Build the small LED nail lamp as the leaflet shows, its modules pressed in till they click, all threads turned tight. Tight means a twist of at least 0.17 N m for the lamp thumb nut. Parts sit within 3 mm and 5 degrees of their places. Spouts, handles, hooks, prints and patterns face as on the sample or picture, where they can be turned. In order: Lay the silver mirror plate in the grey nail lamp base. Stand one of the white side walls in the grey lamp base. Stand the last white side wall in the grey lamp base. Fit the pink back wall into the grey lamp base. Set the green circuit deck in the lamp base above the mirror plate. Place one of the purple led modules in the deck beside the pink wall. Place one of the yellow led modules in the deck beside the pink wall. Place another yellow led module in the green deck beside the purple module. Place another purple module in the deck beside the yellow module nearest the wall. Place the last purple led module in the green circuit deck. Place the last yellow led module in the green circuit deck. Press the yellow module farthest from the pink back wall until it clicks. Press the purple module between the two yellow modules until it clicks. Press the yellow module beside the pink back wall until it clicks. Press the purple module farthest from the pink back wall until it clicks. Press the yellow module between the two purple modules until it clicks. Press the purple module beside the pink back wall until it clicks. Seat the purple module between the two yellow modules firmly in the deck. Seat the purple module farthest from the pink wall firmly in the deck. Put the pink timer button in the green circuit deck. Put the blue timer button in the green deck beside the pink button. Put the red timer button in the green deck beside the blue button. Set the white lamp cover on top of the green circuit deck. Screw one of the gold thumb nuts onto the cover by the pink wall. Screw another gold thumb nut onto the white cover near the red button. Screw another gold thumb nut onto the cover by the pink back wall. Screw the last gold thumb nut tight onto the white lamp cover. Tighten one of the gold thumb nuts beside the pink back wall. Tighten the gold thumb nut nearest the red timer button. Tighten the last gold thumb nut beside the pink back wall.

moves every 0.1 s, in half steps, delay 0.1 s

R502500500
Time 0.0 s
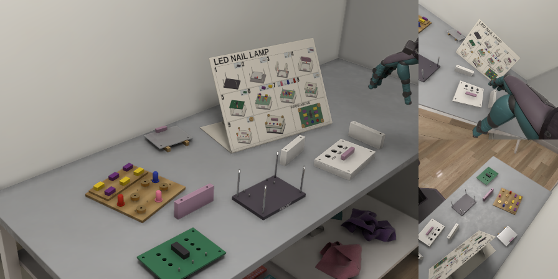C529 R627651593500600500442500581096t515488623i521606624m504606625r487607622l472604602e683552509

hold
Ri501500500r500489501l500498501
Ri502500500m501500500r500458494l502476507
Rm502500500r502436467l506446496
Rm502500500r503448447l507438468
Ri501500500r502475456l504461454
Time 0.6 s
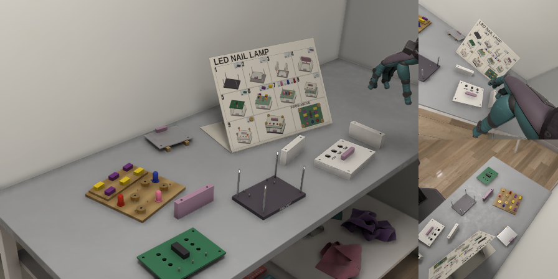C529 R627652593500600500442500581096t515488623i523605624m505606625r488564615l474579609e684552509

Rl502488462
hold
Rr500501495l501500494
Rr500500498l500500498 B502503501
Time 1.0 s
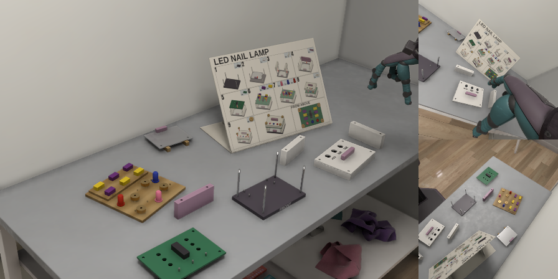C529 R627652593500600500442500581096t515488623i524605624m506606625r490539571l479539562e684552509

Rr500500498 B508510504
Rr500500498 B515521508
R494500499r500500498 B523532512
B529540515
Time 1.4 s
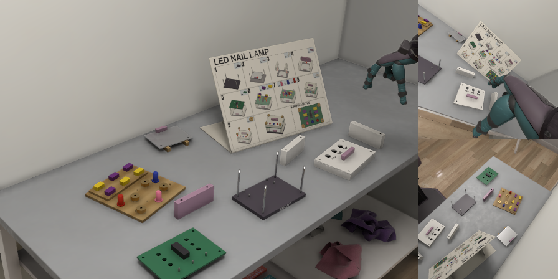C529 R624651593500600500441500581096t515488623i524605624m506606625r490539568l478539560e678552509

Rr500501499 B533546518
B535551520
B537553520
B537552520
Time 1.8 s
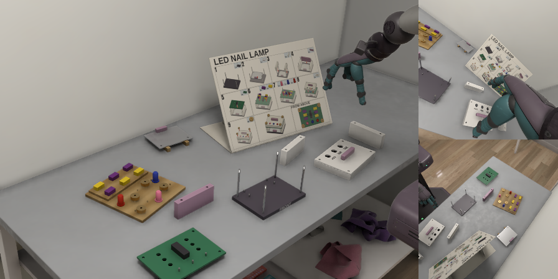C529 R596652590500600500437500578096t515488623i524605624m506606625r490540566l478539560e653552509

B534548519
B530543517
B526537514
R506498499 B520528511
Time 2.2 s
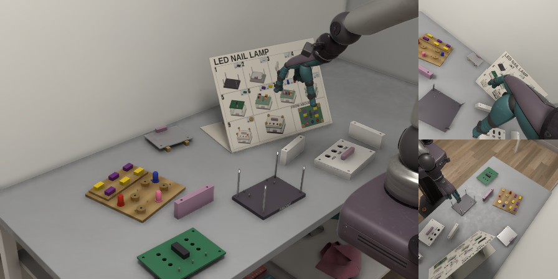C529 R559652583500600500432500574096t515488623i524605624m506606625r490540566l478539560e626552507

B513518507
B506508503
hold
hold
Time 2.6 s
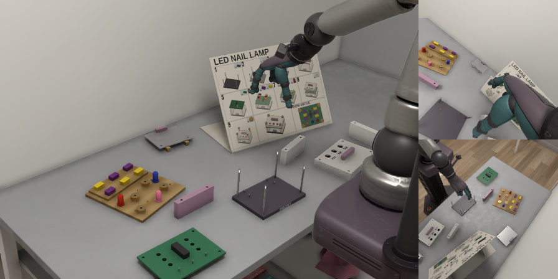C529 R546652580500600500431500572096t515488623i524605624m506606625r490540566l478539560e615552505

hold
hold
hold
hold
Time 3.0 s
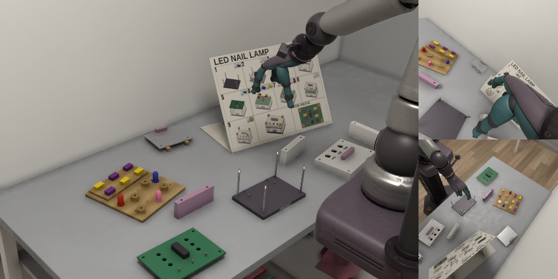C529 R547651581500600500431500572096t515488623i524605624m506606625r490540566l478539560e615552505

hold
R488508511t500504501i500494501m500495500
R474516524502502502500t500512501i500485501m500488500
R453530542t500511501i500486501m500488500
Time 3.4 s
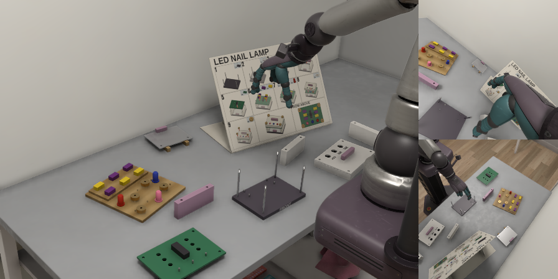C529 R547652581500600500431500572096t515488623i524604625m506605625r490540566l478539560e615552506

R439540553503504504500t500513500i500489500m500488500
R427550562503504504500t500512500i500489500m500488500
R420554567505504503500t500513500i500489500m500488500
R416556570505504503500t500513500i500489500m500488500
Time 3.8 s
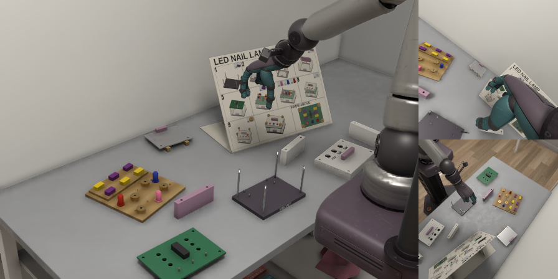C529 R536658590498600501432498574065t515506624i524585626m506587625r490540566l478539560e610554519

R414556570505504503500t500512500i500488500m500488500
R416556570505504503500t500510500i500488500m500488500
R416556570507504503500t500509500i500489500m500488500
R417556572507504503500t500509500m500495500
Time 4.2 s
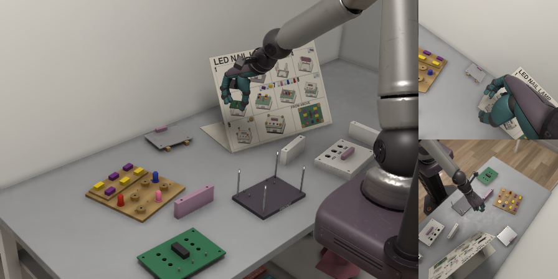C529 R524666600497600502434496575039t515519624i524572626m506574625r490540566l478539560e596560533

R417556572507504505500t500503500m500495500
R417556572505504505500t500503500
R417556572505504505500t500503499i500498499m500498499
R417556572505504505500t501514497i499493498m500493498r500500498l501500498
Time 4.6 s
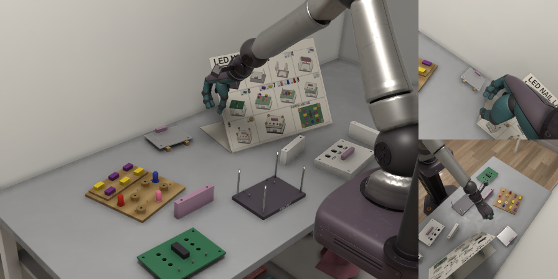C529 R509677614495600505436493576025t515526624i524565626m506566625r490540566l478539560e582570543

R417556572505504505500t500505499i500498499m500497499r500499500l501500500e427586552
R417558572505504505500t501511497i499495499m500494498r500500498l500500498e430592549
R419558572507504503500t499494502i501504501m500503501r500500501l500500501e434598548
R418560570507504503500
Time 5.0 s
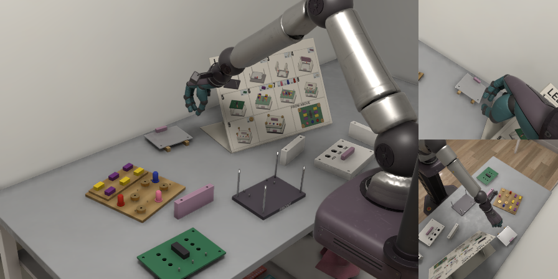C529 R495686626493599508437490577010t516536622i523560624m506561623r490540565l479539559e570583551

R420560569505506505500i501505501
R422560569505506505500
R428560566
R436556556505504503500
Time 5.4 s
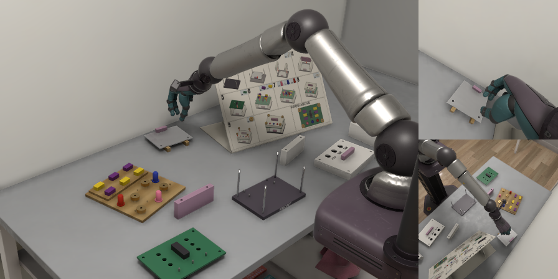C529 R482696637492599511439487579021t515529625i524565625m506565625r490540566l479539560e561600558

R448550547
R464540534503502504500
R476532523
R491520514
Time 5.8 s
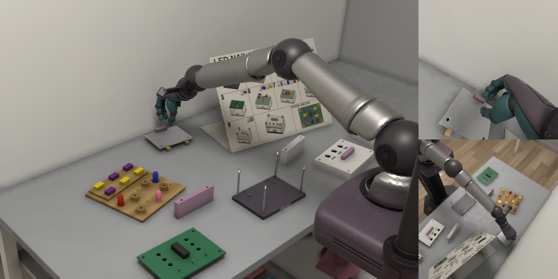C529 R473704644492599512440485579022t515528625i524565625m506565625r490540566l479539560e555618562

hold
hold
hold
hold
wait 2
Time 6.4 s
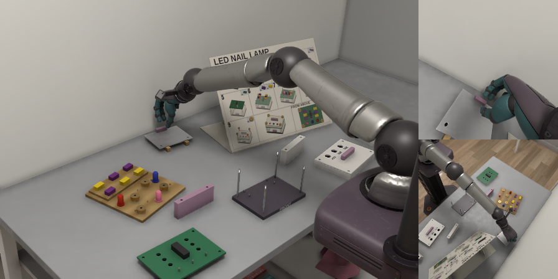C529 R472707646491599512441485579022t515528625i524565625m506565625r490540566l479539560e554624562

R504498497
R505496497
hold
hold
hold
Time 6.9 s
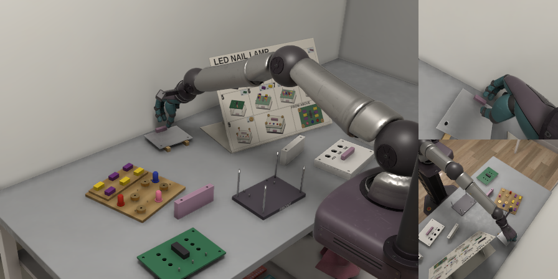C529 R472706646491599512441485579022t515528625i524565625m506565625r490540566l479539560e554623562

hold
R493506507
R487514515500502502500
R483524516
R487528515
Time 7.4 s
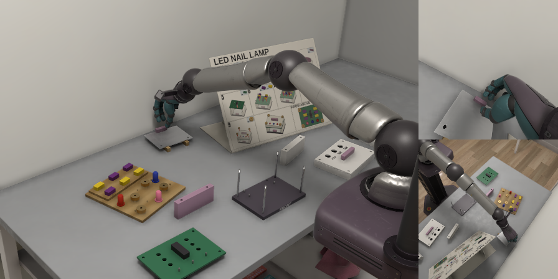C529 R471708647491599512441484579022t515528625i524565625m506565625r490540566l479539560e553626563

R493528507
R498528502
hold
R502510498
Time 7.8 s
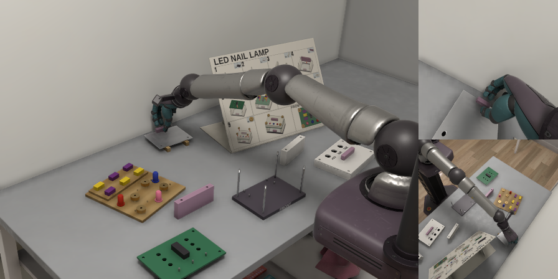C529 R469712649490599513442484580022t515528625i524565625m506565625r490540566l479539560e552635562

hold
Rt500506500i500495500m500496500
hold
Rt500506500i500495500m500496500
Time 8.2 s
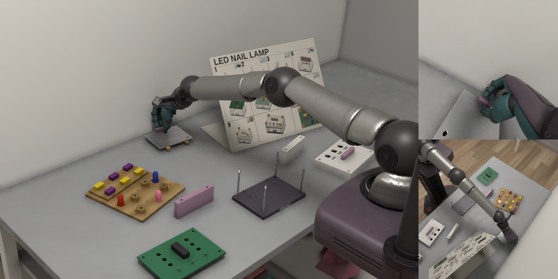C529 R469713649490599513442484580020t515529625i524565625m506564625r490540566l479539560e552637562

Rt500506500i500495500m500496500
Rt500505500i499500500m500495500
Rt500505500m500501500
Rt501506498i499496499m500498499l500500499
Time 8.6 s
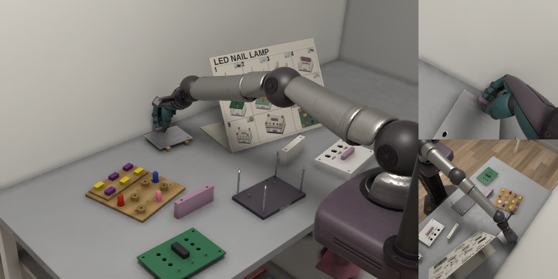C529 R469713649490599513442484580010t515536625i524561626m506560626r490540566l479539560e552637562

Rt501512495i499491498m500494497r500500497l500500497
R502498500t502516493i499489497m500490496l501500497
Rr500500497
Rt502517494i498490497r500500497l501501498
Rl501501498
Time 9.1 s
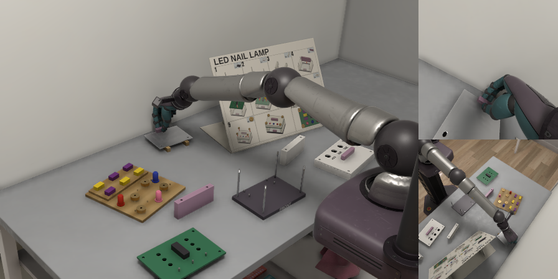C529 R469713649490599513442484580007t515537624i524559626m507559625r490540562l479539556e552637562

Rr500500497l500500498
Rr500500497l500500498
hold
R504488497r500501497l500501498
R505470495500502500500
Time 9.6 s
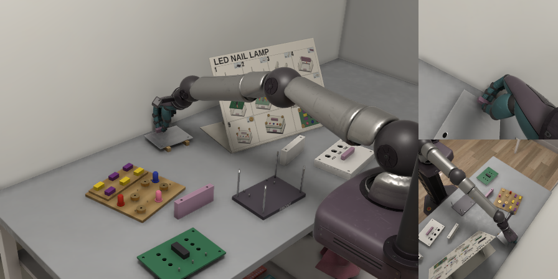C529 R469713649490599513442484580007t515537624i523559626m507559625r490540559l479540554e552637562

R514454481500510500500
R533450461500520498500r500501499l500501498
R555452438500534498500
R578456421500548498500
